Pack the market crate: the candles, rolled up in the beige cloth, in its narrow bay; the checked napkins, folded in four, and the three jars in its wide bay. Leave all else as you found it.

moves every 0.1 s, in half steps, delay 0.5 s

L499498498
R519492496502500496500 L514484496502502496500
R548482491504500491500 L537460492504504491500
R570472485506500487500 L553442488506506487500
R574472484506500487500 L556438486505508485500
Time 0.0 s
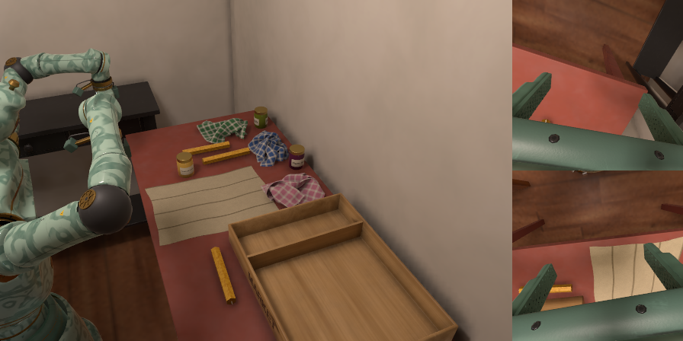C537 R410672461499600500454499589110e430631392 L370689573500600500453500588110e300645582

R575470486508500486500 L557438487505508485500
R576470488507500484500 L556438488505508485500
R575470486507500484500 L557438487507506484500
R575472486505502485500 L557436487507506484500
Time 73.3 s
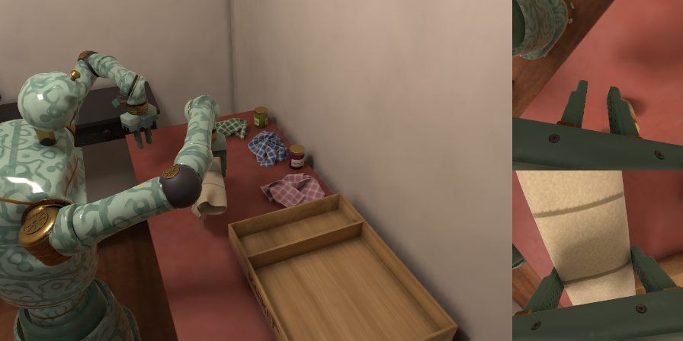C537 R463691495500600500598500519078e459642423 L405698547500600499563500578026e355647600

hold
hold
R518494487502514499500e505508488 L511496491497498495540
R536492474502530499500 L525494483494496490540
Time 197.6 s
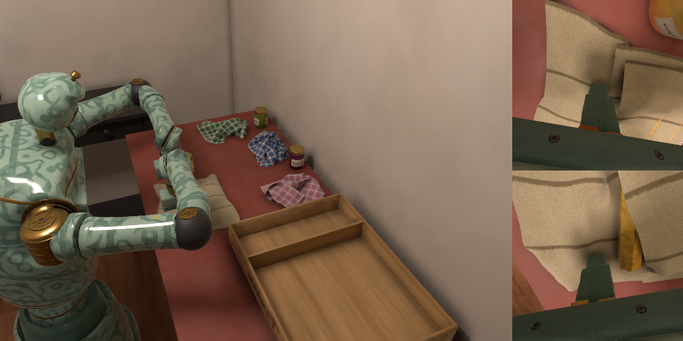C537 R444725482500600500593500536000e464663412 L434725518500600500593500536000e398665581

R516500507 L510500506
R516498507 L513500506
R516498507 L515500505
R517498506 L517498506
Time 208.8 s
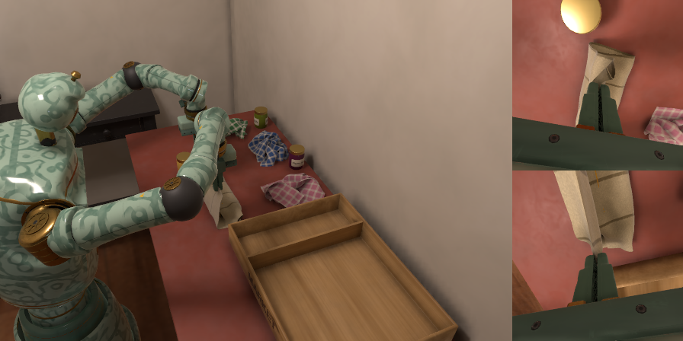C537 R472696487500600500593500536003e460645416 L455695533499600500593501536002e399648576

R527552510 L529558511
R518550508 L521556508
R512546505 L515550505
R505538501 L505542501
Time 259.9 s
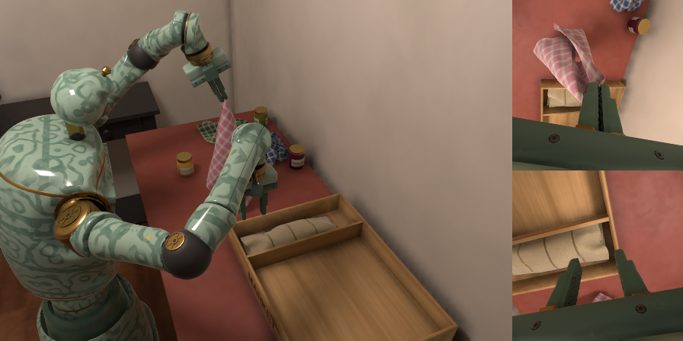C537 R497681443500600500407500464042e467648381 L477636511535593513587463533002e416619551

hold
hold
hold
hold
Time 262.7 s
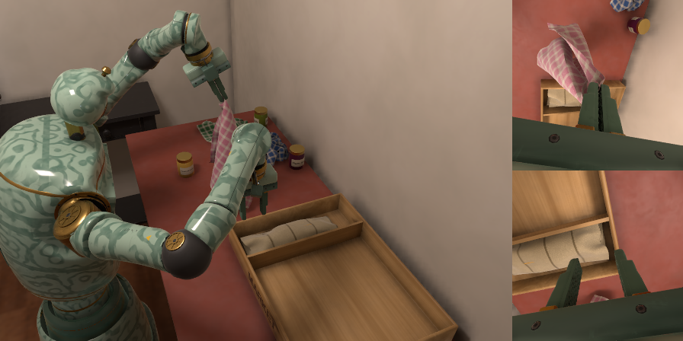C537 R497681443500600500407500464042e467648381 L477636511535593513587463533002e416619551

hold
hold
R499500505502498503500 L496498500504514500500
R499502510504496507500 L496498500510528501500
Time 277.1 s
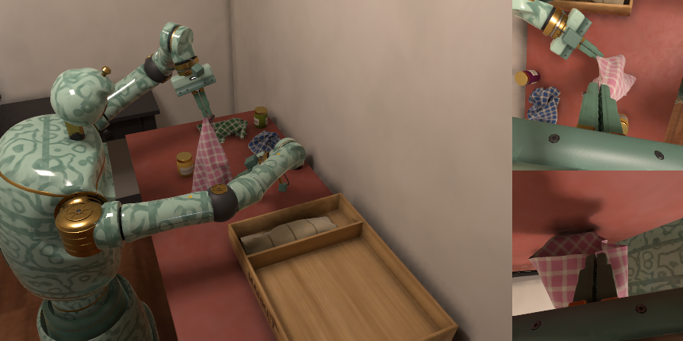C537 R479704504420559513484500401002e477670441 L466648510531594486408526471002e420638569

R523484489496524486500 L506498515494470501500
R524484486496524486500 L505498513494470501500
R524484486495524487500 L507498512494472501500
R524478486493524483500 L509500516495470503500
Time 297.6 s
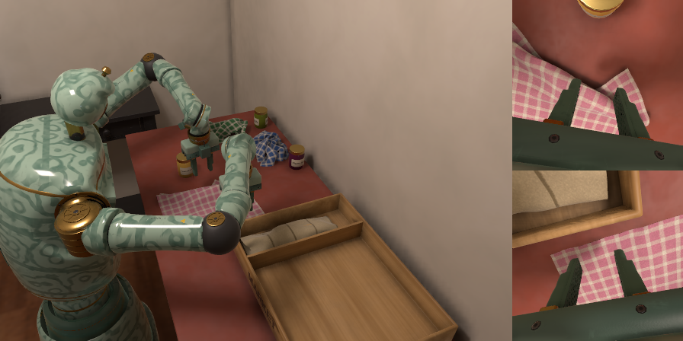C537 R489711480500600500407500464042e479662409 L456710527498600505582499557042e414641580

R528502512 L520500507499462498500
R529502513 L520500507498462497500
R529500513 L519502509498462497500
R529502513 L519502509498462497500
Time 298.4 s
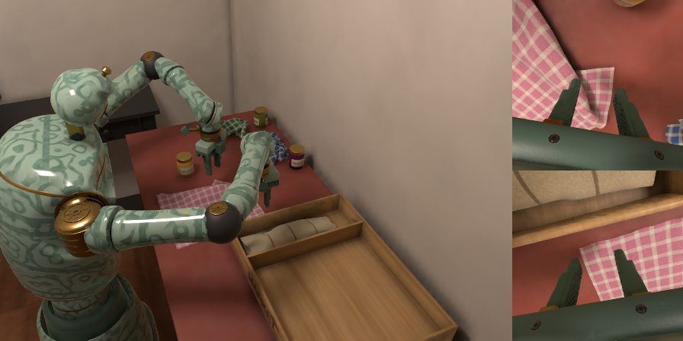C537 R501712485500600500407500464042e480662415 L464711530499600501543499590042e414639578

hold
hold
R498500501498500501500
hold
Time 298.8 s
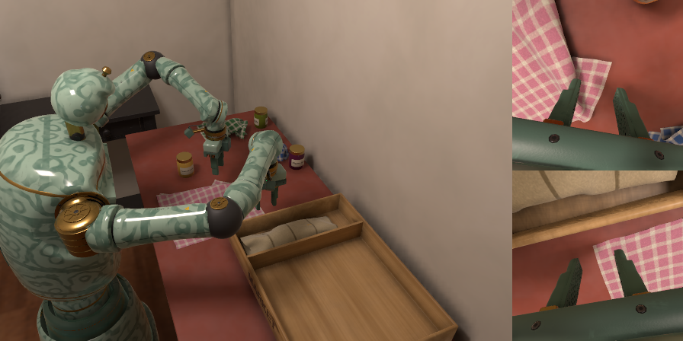C537 R506713487500600500407500464042e480662419 L467711531500600500524500597042e415639577

L499498498
R499498498
hold
hold
L498498501
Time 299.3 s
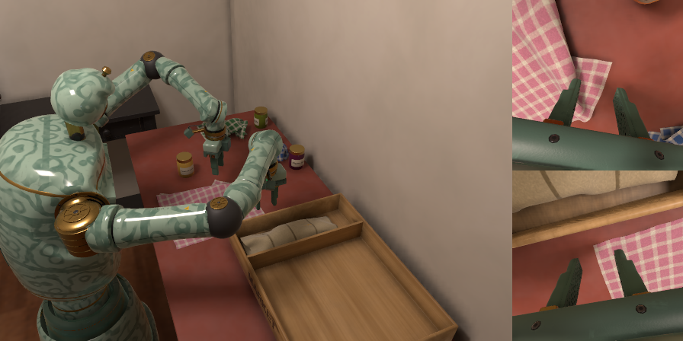C537 R506713487500600500407500464042e480662420 L467711531500600500524500597042e415639578

R494512501500498500500 L495512499500502500497
R485536502500494500500 L489540497
R479554503500492500500 L486562496500504500500
R477562504502490499500 L484570496500504500500
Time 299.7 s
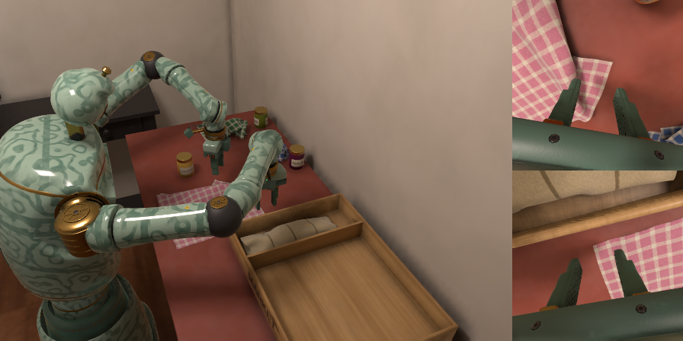C537 R506713487500600500407500464042e480662420 L467711531500600500524500597042e415639577

R480548502502492499500 L486556496500504500500
R488528500500496500500 L492532498
R497512499 L497514499
R500508500 L499508498
R499506498 L500506500
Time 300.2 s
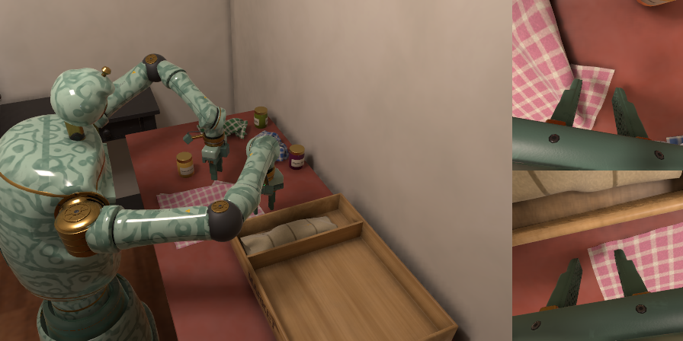C537 R503721488500600500408500460042e480667419 L465720530500600500526500596039e417644579

R499506498500500500497
R499506498500500500496
R499506498500500500508
hold
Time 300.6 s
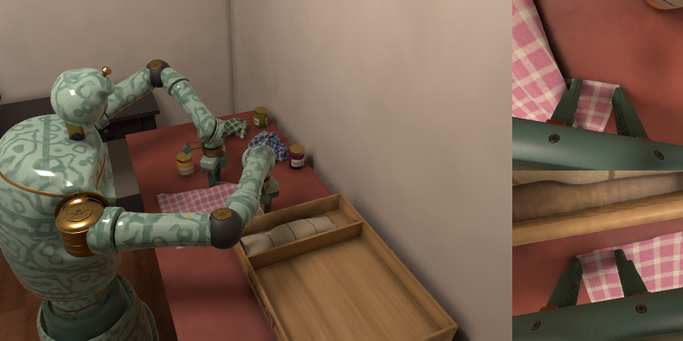C537 R501726488500600500409500458042e480670419 L464727530500600500528500596039e417647579

hold
hold
hold
R499506498500500500497 L499502498500500500497
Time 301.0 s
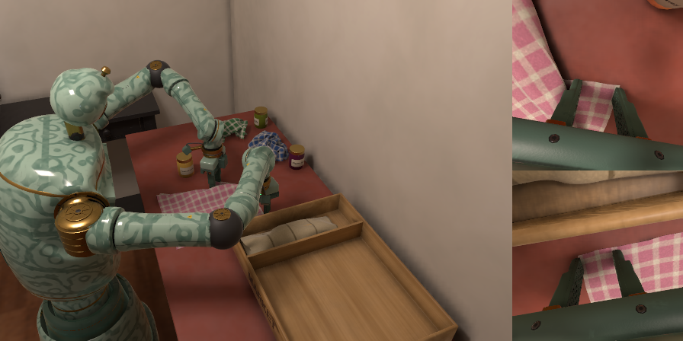C537 R501726488500600500409500458038e480670419 L464727530500600500528500596039e417647579

R496506498 L498502497
R496506498499500498497
R496506498 L497502495500500500497
R496506498500500500497
R494506497 L497502495500500500497
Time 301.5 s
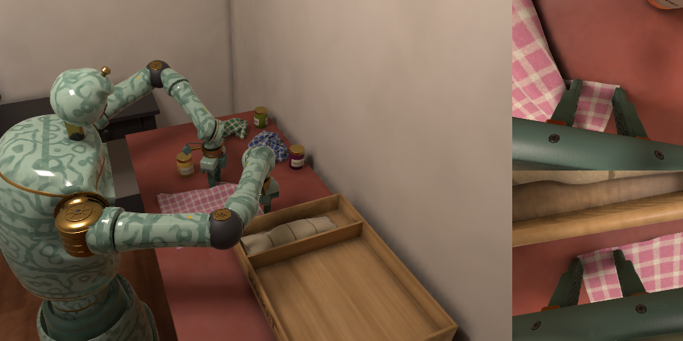C537 R501726488500600500409500458036e480670418 L464727530500600500528500596038e418647579

R494506497498500501497 L500502496
L499502494500500500497
R496506498500500500497
R495506496 L498502497500502500497
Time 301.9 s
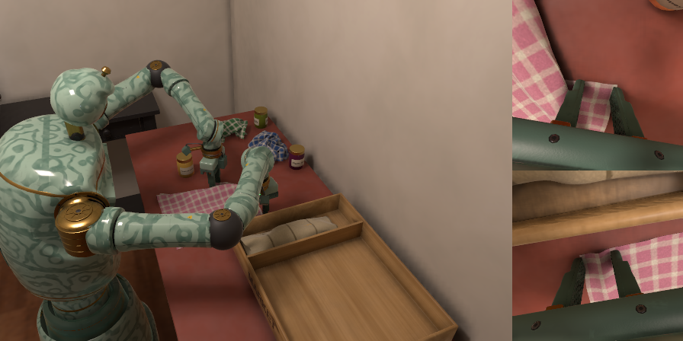C537 R500726488500600500409500458030e480670418 L464727529500600500527500596033e418647579

R494506497500500500497 L497502495
R494506497 L497502495500500500497
R496506498498500501497
L499502498500500500497
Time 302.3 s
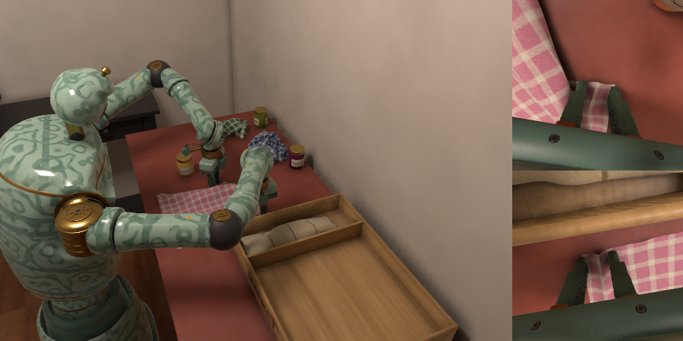C537 R500726488500600500409500458024e480670418 L463727528500600500527500596027e418647578

R499506498500500500497
L500502500500500500497
R499506498500502500497
L500502500501500502497
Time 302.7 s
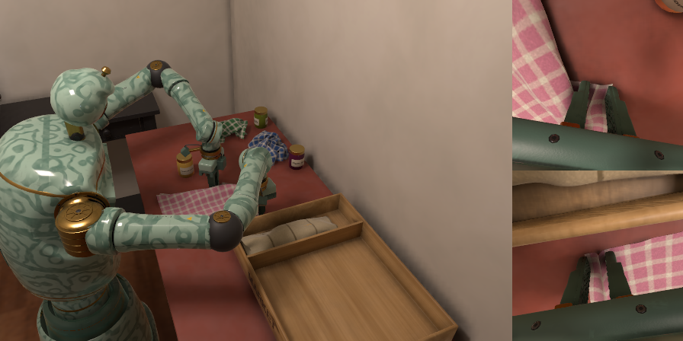C537 R499726487500600500409500458018e480670417 L463727528500600500528500596021e418647578

R499506498497500499497
L500502500500500500497
R500506500500500500497
L500502500500500500497
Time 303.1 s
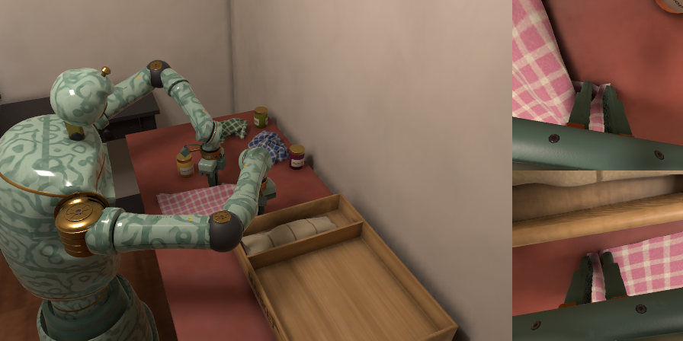C537 R499726487500600501409500458012e480670417 L463727528500600500528500596016e418647578

hold
L500502500500500500497
R500506500498500501497
hold
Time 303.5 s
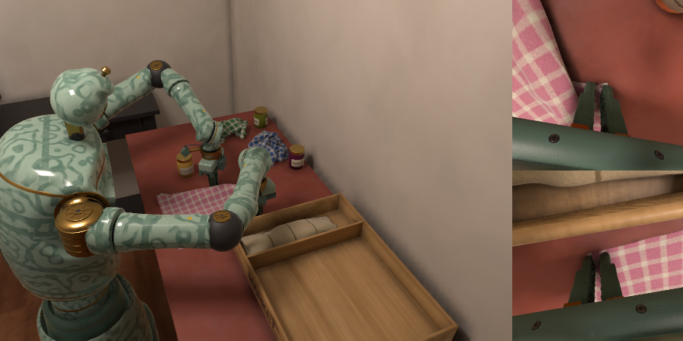C537 R499726487500600500409500458002e480670417 L463727528500600500528500596009e418647578

L501502502500500500504
R500506500500500500504
hold
hold
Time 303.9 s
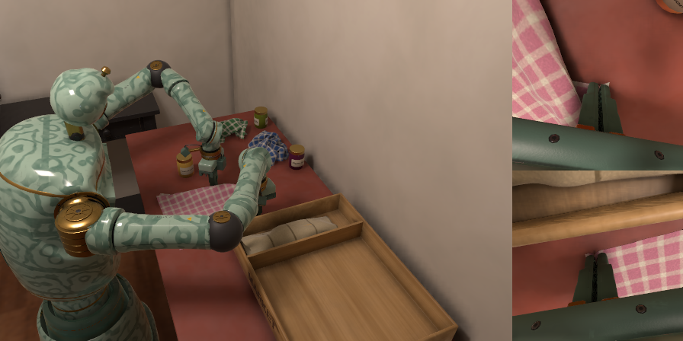C537 R499726487500600500409500458002e480670417 L463727527500600500528500596002e418647578

hold
hold
R501490497 L502488503500506500500
R501476497500502500500 L501472506500510500500
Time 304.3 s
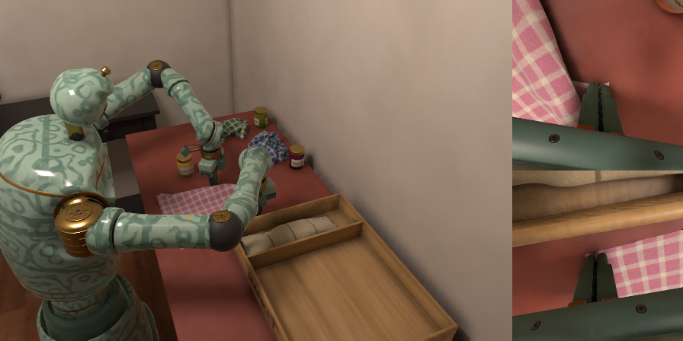C537 R499726487500600500409500458002e480670417 L463727527500600500528500596002e418647578

R500462500 L501460506500512500500
R499458498499504498500 L501460506502514499500
R501456497 L507458512502520499500
R502454496501502497500 L513454518502526499500
R501452495502502499500 L514452520502530499500
R500450493502504499500 L513452518503532498500
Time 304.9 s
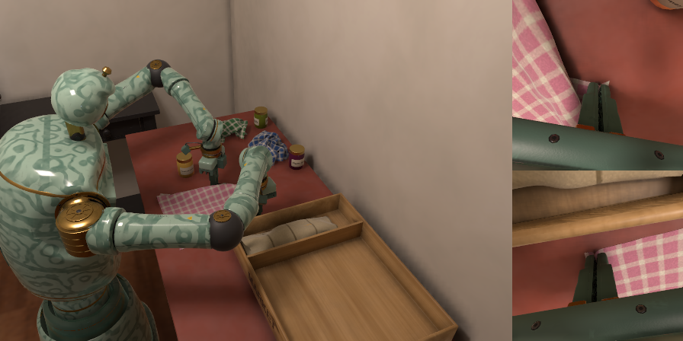C537 R499725487500600500409500458002e480669417 L464725528500600500531500595002e417646579

R501452495501504497500 L514452520503532498500
R501452495501504497500 L514450520502532496500
R501450495501502497500 L515452521502532496500
R501450495501502497500 L516452519503532498500
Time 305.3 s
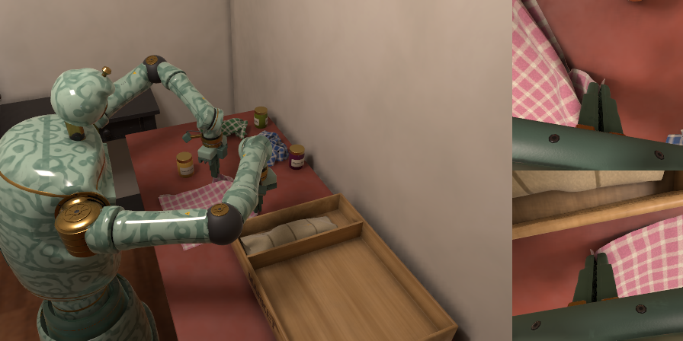C537 R499716487501600500408501460002e480664416 L465716531501600500544499590002e415643580

R501452495501504497500 L516452519502532499500
R502452496501504497500 L516452519502530496500
R506446499501502495500 L517446518504526495500
R510442501504500491500 L519442517507520491500
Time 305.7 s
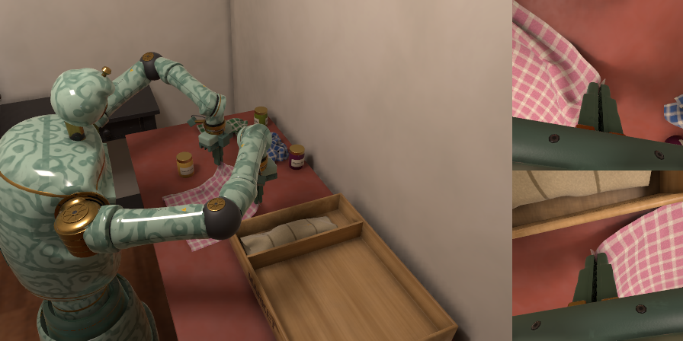C537 R500706485503600501407503462002e480658415 L468706535503600501563497577002e413641581

R512440500506500490500 L521440513507518491500
R512438500504500491500 L522440515507518491500
R513438502503500489500 L522438515506518490500
R514440504503500489500 L522440515507518489500
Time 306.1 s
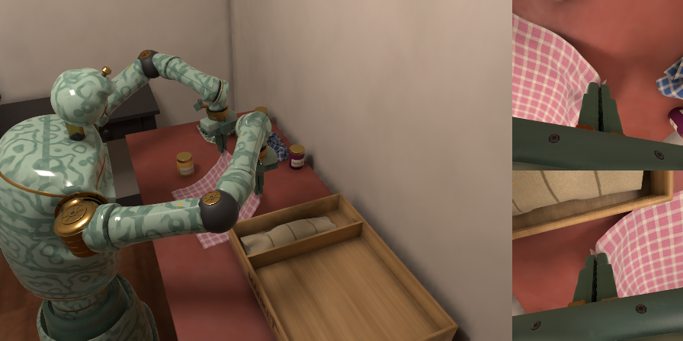C537 R500694484505600502407505464002e478650415 L472695539505600502581494559002e411638581

R513440502505500488500 L521440513507518489500
R515440503505500488500 L524440514507516489500
R530442508506500487500 L536444518506510487500
R547446517507500484500 L550448522507504484500
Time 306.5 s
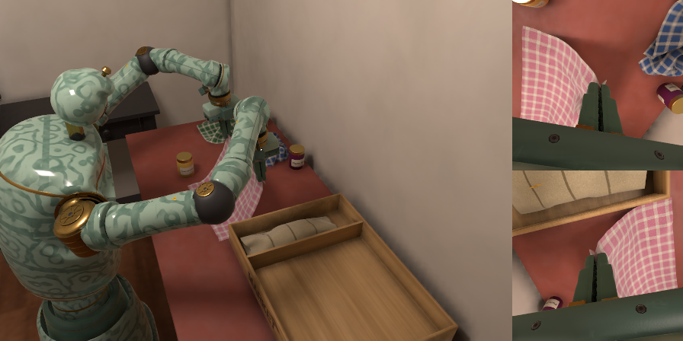C537 R503682485512599505407512464002e476643415 L477682542512599505587487547002e411635580

R557450522506500483500 L558450524508500482500
R559452521507500480500 L560450523509500481500
R557448522507500480500 L558448524508500479500e518490471
R553452520508500482500 L554452522508500482500
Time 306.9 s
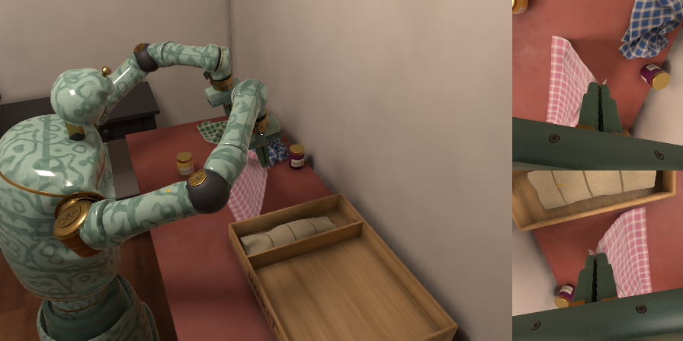C537 R506671485519598507409520465002e474638415 L481671545519598507591480536002e410632578

R535470512505500488500 L534468515505498488500
R515488505 L515488505
L503498501501500497500
hold
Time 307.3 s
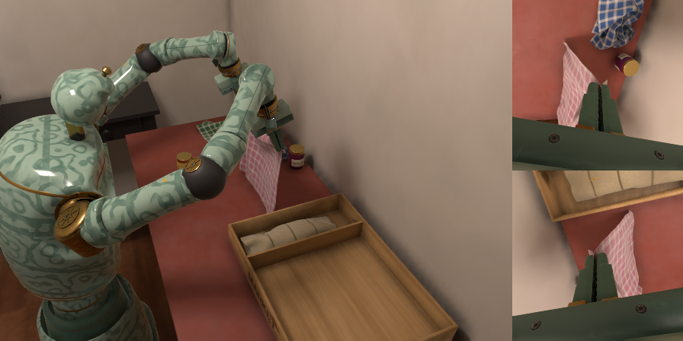C537 R518659489531594512412533466002e472633423 L494660550531594512588467533002e415630571

hold
hold
hold
hold
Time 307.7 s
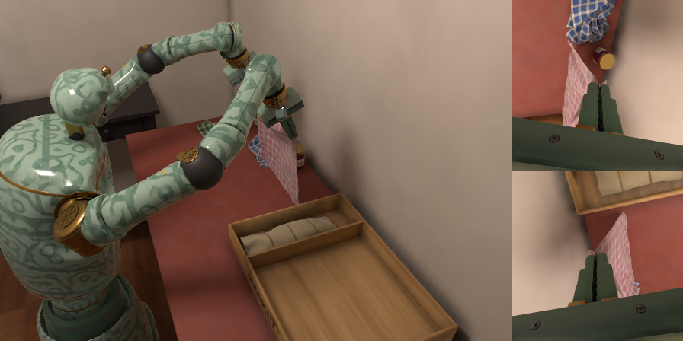C537 R524654492537592514414540467002e471632426 L500654553537592515585460533002e416630568

R496500498
hold
R499498498
hold
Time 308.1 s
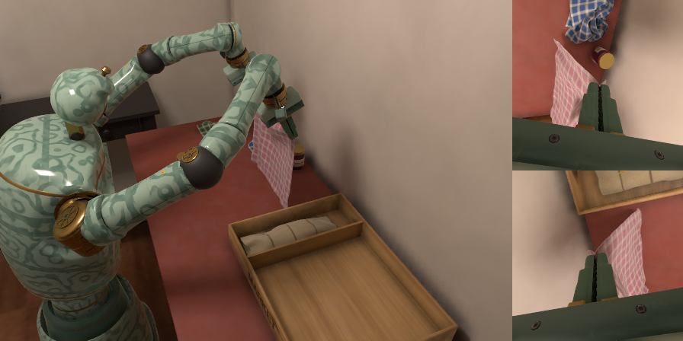C537 R524654492537592514415540467002e471632426 L500654553538591514585460532002e416630568

hold
hold
hold
R477514493499500503500 L478514490498500504500
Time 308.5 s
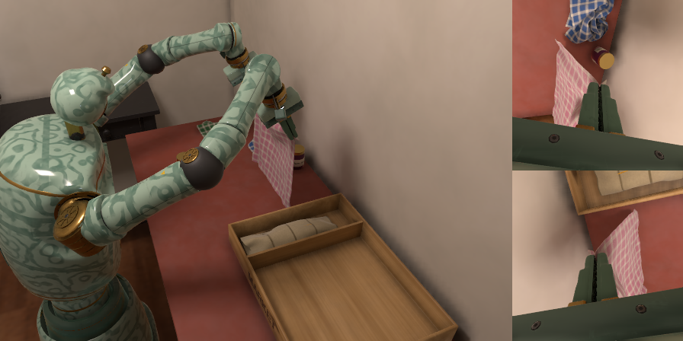C537 R524654492537592514415540467002e471632425 L500654553538591514585460533002e416630568

R456530484498500508500 L455528482496500509500
R446536478495500512500 L444536479495500512500
R445536477495500515500 L444536479495500512500
R446538478494500513500 L447538480496500514500
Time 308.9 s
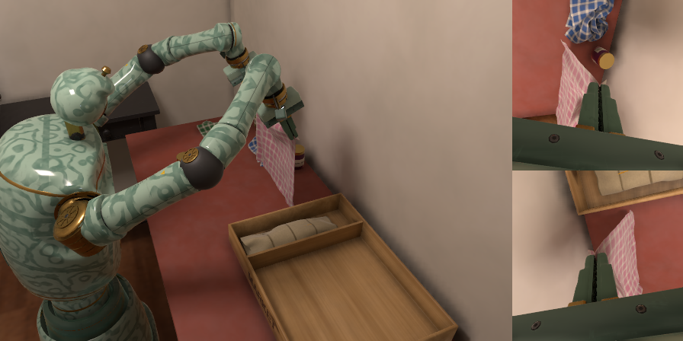C537 R524654492537592514414540467002e471632426 L500654553538591514585460533002e416630568

R446538478495500512500 L446538478495500515500
R444540479495500512500 L444540479495500512500
R443546478495500512500 L444544479494500510500
R444548479495500512500 L444546479494500510500
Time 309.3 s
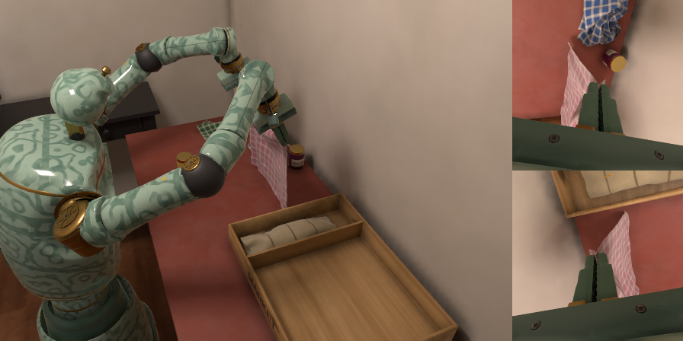C537 R516660489533594512412535466002e472634418 L492660550533594512587465534002e412630575

R446548478497500511500 L445548477495500512500
R446548478496500509500 L443548478497500511500
R445546477496500509500 L443548478497500511500
R443546478497500511500 L444546479496500509500
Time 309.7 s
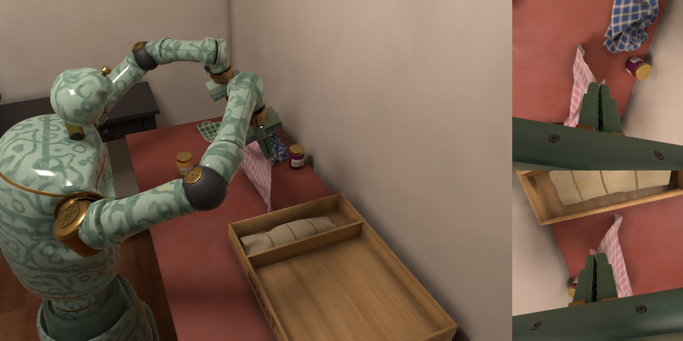C537 R505668484525596509410527465002e474638412 L481669546525596510590473534002e408631580

R443546478497500511500 L446546478494500510500
R446548478494500510500 L446548478494500510500
R446546478494500510500 L444546479497500511500
R441544479495500512500 L441544479495500512500
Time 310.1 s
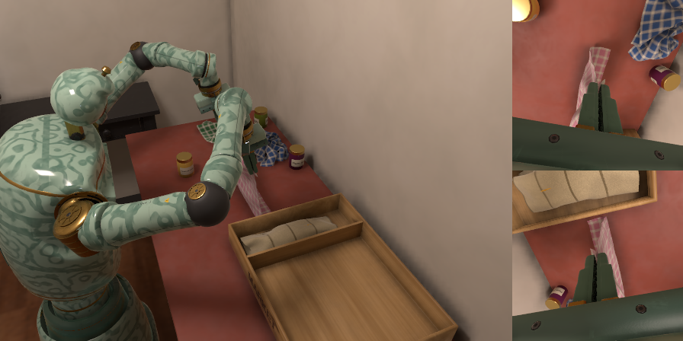C537 R494678480519598507409520465002e475643406 L470679541519598507591480535002e405634584

R437540476496500514500 L439540475495500515500e493506509
R436538475495500515500 L436538475495500515500e496504505
R439536475495500515500 L439536475495500512500e496504505
R447526480 L446526478496502509500
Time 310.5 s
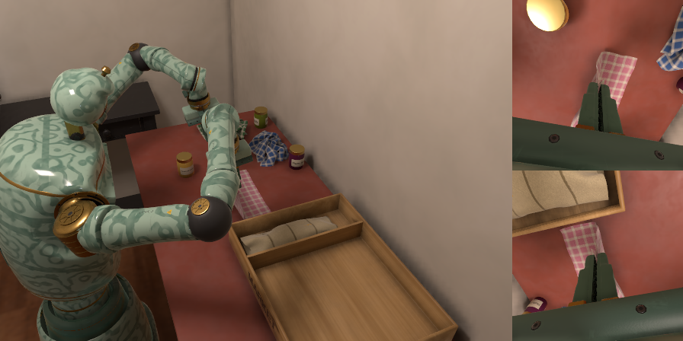C537 R482688476512599504407513464002e476649402 L459689537512599504592487536002e403636588

R455514482 L455514482
R460508484 L459506485
R461506486 L461506486
R474504492 L476504491
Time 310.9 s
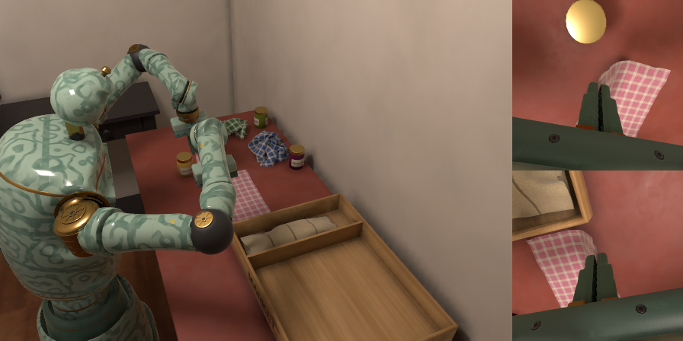C537 R470697471503600501407503464002e477655399 L446697532503600502593497536002e402637589

hold
R499500498
hold
hold
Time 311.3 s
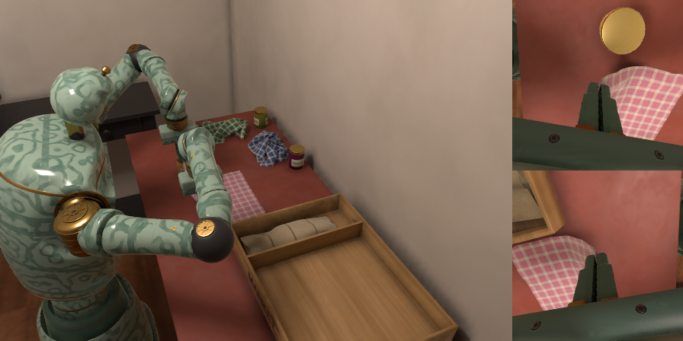C537 R461700467501600500407501464002e477658398 L437701529500600500594500535002e400637590

hold
R515498505 L513498506501500497500
R530498512502500496500 L528498512501500495500
R537498516503500494500 L537498516501500495500
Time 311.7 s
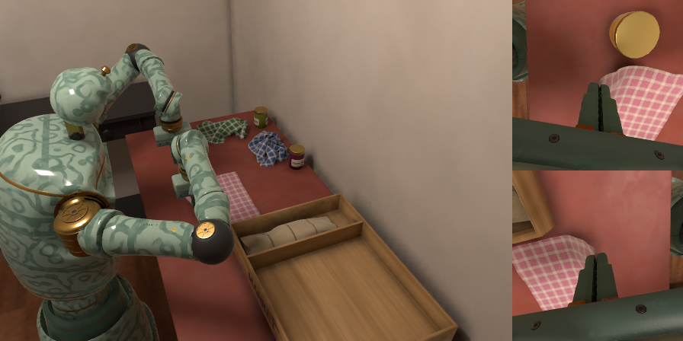C537 R459701467500600500407500464002e477658398 L435701528500600500594500535002e400637590

R537498516502500492500 L537500516503500494500
R536498514502500492500 L537498516503498494500
R536500514503500494500 L537500516503500494500
R537504516504500491500 L540504516504500491500
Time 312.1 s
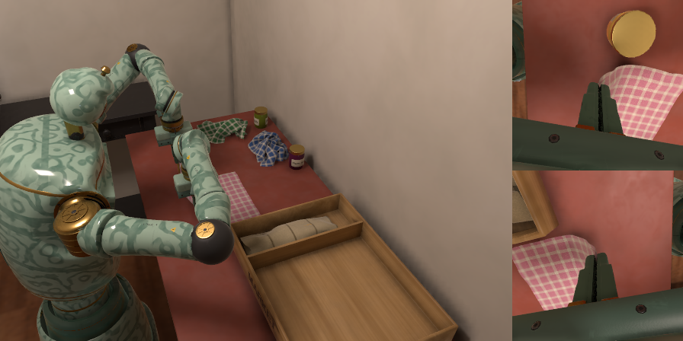C537 R461701468501600500407501464002e477658398 L438701529502600501594498535002e400638590

R540510516505500488500 L540510516505500488500
R541514515505500488500 L540514516504500486500
R540516513505500488500 L540516516504500486500
R539514514505500488500 L540514516505500488500
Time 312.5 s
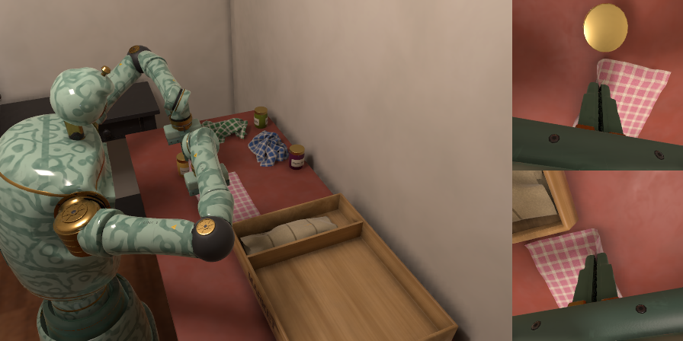C537 R469701471506600502407506464002e477657399 L446701532506600502593494536002e402639590

R537516516505500488500 L539514514506500487500
R534520515506500487500 L536520514506500487500
R533526513505500485500 L532526511505500485500
R532528511505500485500 L532528511504500486500
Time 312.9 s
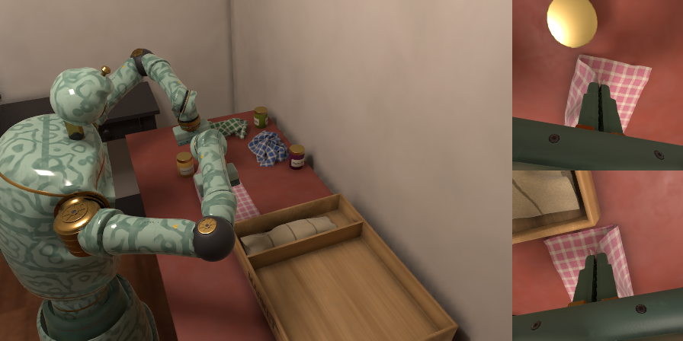C537 R478703474514599505408515465002e477658399 L454704536514599505592485535002e403643590

R530530512505500488500 L530530512504500486500
R530528512505500488500 L530530512505500488500
R530528512505500488500 L529528511505500488500
R527530510506500490500 L527530510504500491500
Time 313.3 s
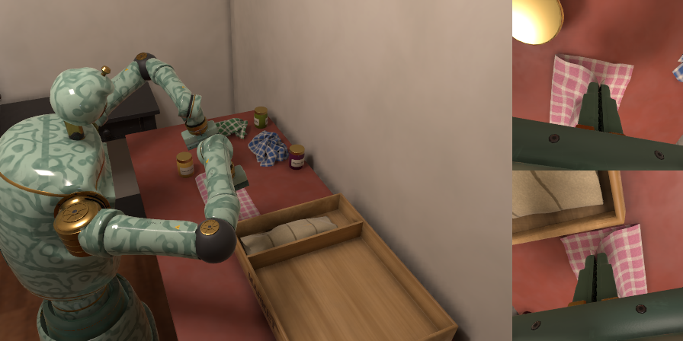C537 R486708477522597508409524466002e478661400 L462708539522597509591476534002e406646590

R521534508503498494500 L523534507502500492500
R518534508501498495500 L520534507501500495500
R518532508501500495500 L518532508501500495500
R512520505 L510520506
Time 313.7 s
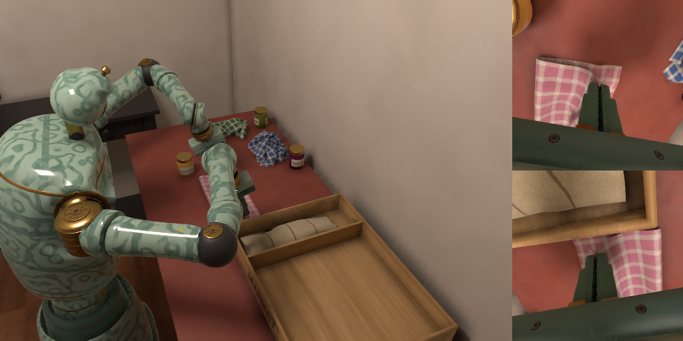C537 R491713479529595511411531466002e478664401 L468714541530595511589468534002e407651591

hold
hold
hold
hold
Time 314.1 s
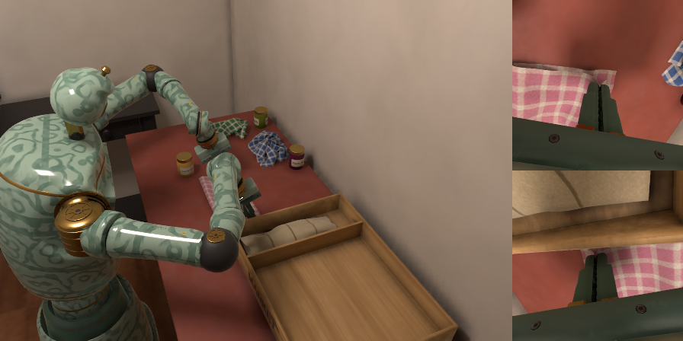C537 R497721481534593513413537466002e478670402 L473722543534593513587463533002e409657590

hold
R497506499496500509500 L499506498496500509500
R497514499492500521500 L497512499492500521500
R497514499490500527500 L497514499490500527500
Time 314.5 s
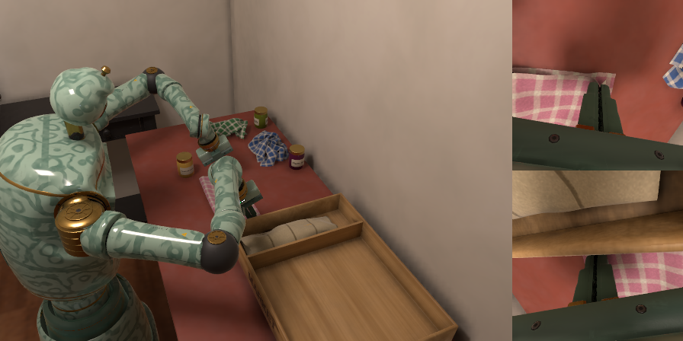C537 R497722482535593513413537467002e478671402 L474723543535593513587463533002e409658591

R497510499490500527500 L497510499489500525500
R496506498491500524500 L497506499491500524500
R496506498492500521500 L497504499490500522500
R499504498495500515500 L497504499495500515500
hold
